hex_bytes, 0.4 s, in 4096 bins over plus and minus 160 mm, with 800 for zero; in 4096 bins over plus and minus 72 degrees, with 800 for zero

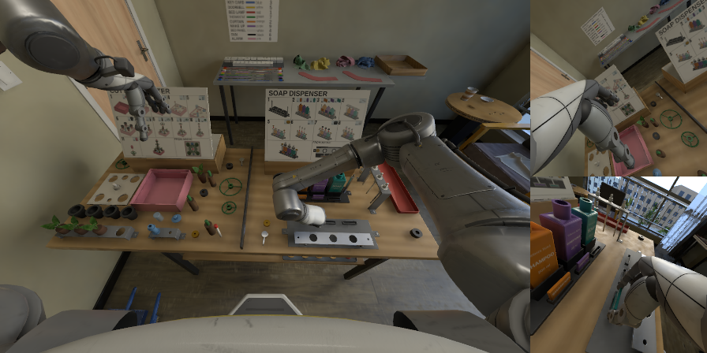R 175 650 323, 0 97 23, 100 1 -6, 28, tips 14 21 134, 16 83 135, 7 47 80, -11 44 71. L -284 263 405, 0 100 0, 0 0 -100, 104, tips 9 10 133, 25 -112 135, 6 -113 135, -11 -113 131. Base. Head 0 50. Camera 688, 0 77 64, 100 0 0

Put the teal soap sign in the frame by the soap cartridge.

82B808768800800800E4280E8B57D980F76D7DB8008017C48008057C7800800800800800800000800800800800800800800800800800800800800800800800800
